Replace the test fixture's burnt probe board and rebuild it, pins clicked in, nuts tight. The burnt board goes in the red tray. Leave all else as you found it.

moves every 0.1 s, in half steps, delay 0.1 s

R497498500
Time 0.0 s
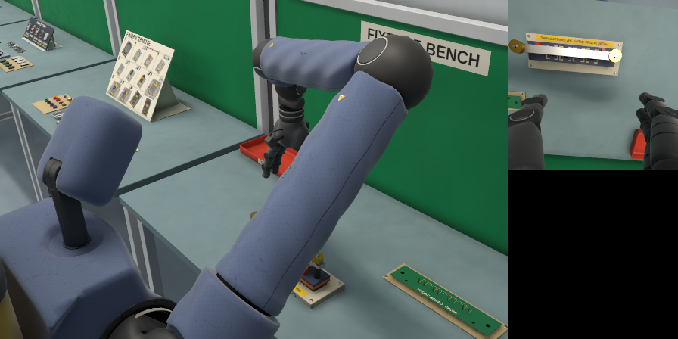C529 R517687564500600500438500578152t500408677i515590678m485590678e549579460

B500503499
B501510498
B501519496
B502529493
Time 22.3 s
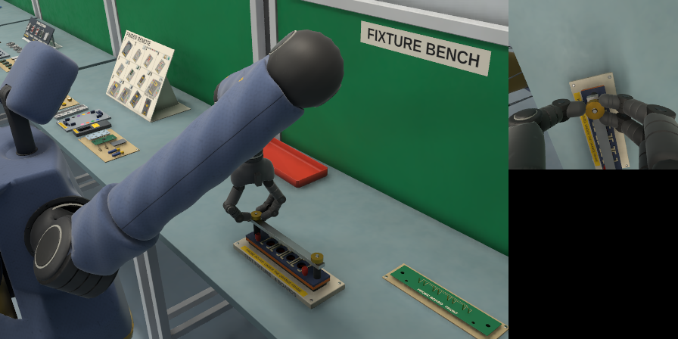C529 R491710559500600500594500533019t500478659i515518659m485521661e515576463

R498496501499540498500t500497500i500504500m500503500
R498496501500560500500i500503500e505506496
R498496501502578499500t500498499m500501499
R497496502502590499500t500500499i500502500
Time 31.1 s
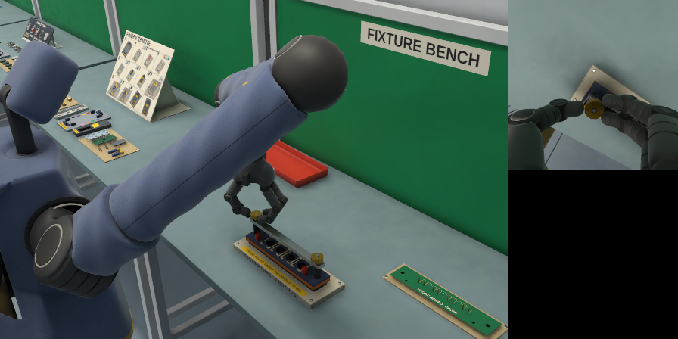C529 R491710559500600500588500452026t500475658i515523659m485523660e517578463

R498498501500594497500
R497496502500594500500
R497498502500594500500e510514497
R500498500500594500500
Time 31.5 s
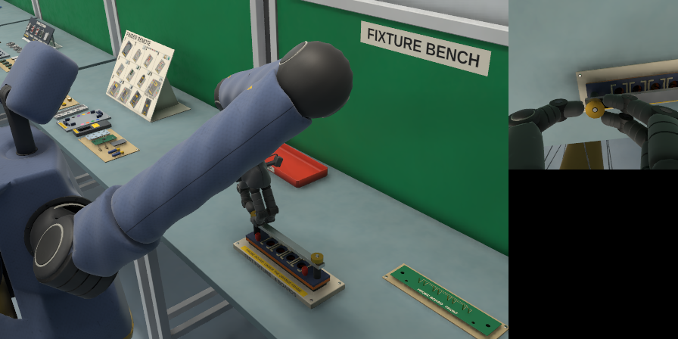C529 R492710559500600500527500404027t500475658i515524660m485523660e519581462

R500498500500594500500e508510497
R498498501500596500500
R497498500499594498500
R497498500499594498500e508512497
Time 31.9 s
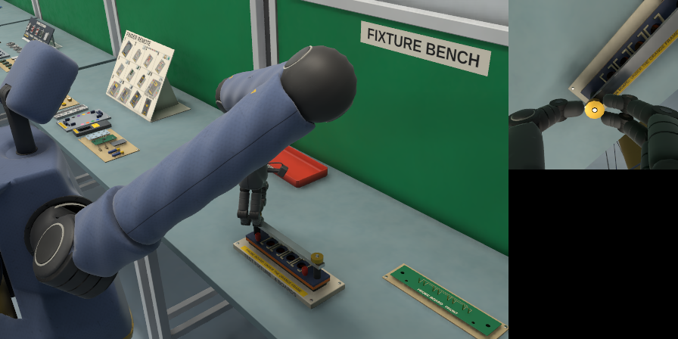C529 R492710559500600500458500409027t500475658i515524660m485523660e521583462

R499498498502594499500
R499498498502596499500e507512492
R499498498500594500500
R496498501500594500500e509512498
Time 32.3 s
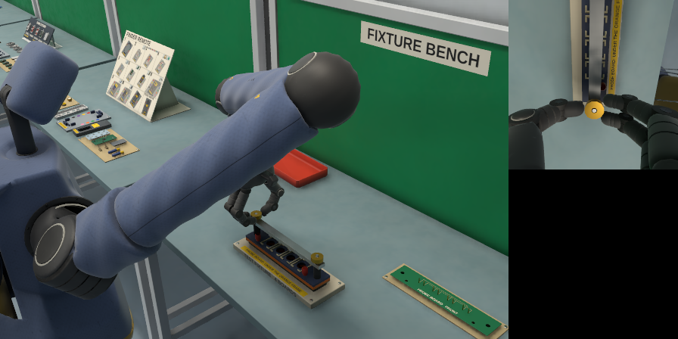C529 R492709559500600500409500458027t500475658i515524660m485523660e522585461

R497498500500594500500
R497498500500594500500e508512497
R497498500500594500500
R496496501500596500500e506510498
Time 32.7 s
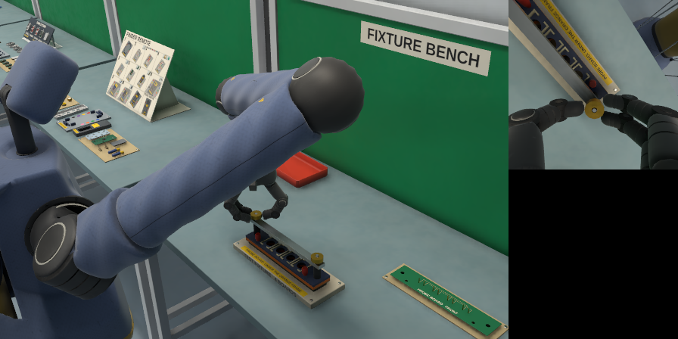C529 R492710558500600500404500527027t500475658i515524660m485523660e524587461

R496498501500596500500
R496498498500594500500e506512495
R496498498500594500500
R496498501500594500500e506510498
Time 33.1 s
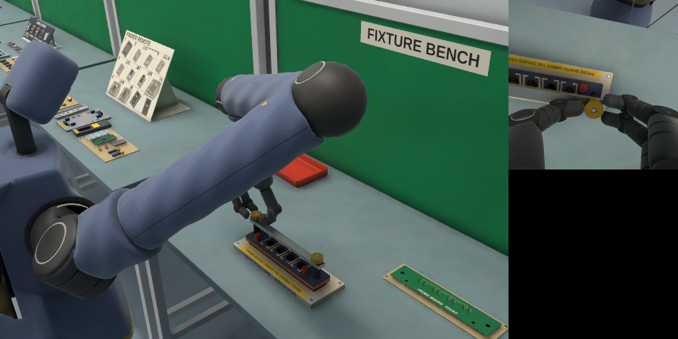C529 R492710558500600500438500578027t500475659i515524660m485523660e524588461

R496498501499596498500
R497498502499594498500
R496498501502594499500e506514495
R497500500502588499500
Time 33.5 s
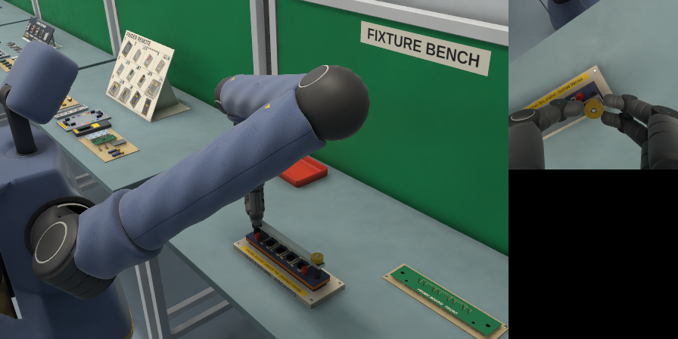C529 R491710558500600499503501600027t500475659i515524660m485523660e526590462

R496500501500576500500e506510498
R497500502500554500500
R497498502500526500500
hold
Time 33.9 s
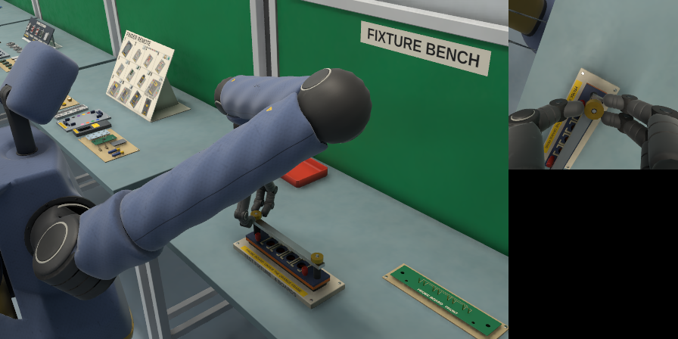C529 R491710558500600499551500586027t500475659i515524660m485523660e527591462

hold
R497498500500496500500t500504500i500497500m500497500
R498498501500492500500t500505500i500495500m500495500
R498498501500488500500t500505500i500495500m500495500
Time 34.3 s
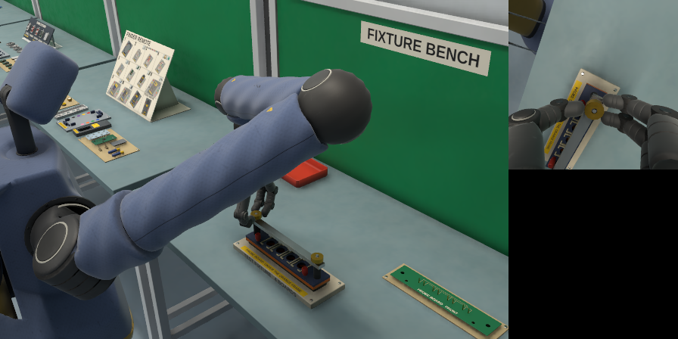C529 R491710558500600500549501587022t500477659i515522660m485521660e527591461

R498496501500482500500t500499500i500500499m500500499
R498496501500464500500t500501498i500499499m500499499e498496497
R498498501500446500500t500504497i500497498m500497498
R497498500500426500500t500506496m500496498
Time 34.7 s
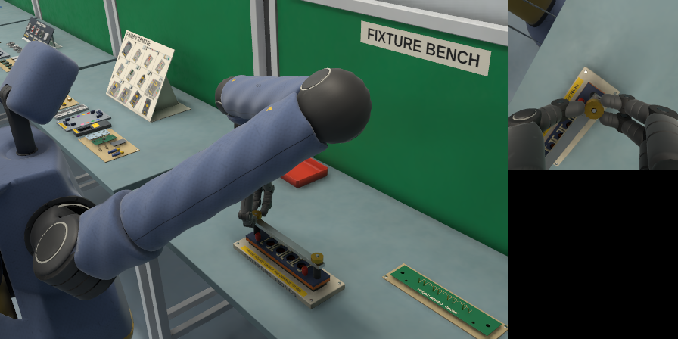C529 R491710558500600500530500595021t500477659i515520659m485520660e526591461

R497498500500412500500t500507497i500496498m500496498e496496495
R498496501499406498500i500497499
R498496501499406498500t500507498i500496499m500494499e494492499
R498496501500406500500
